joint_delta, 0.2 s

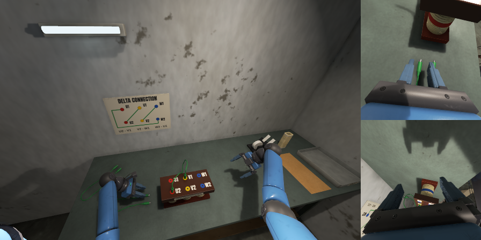R joints 20 42 58 36 -108 -134, 640 -286 150, 3 58 -81, -83 -44 -34, 94. L joints 29 8 92 41 -106 88, 481 275 57, 19 -62 -76, -96 -30 0, 36. Torso joints 695. Base. Camera 118 10 839, 82 9 -56, 11 -99 0

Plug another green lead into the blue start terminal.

L498502470489517473500 B500500500
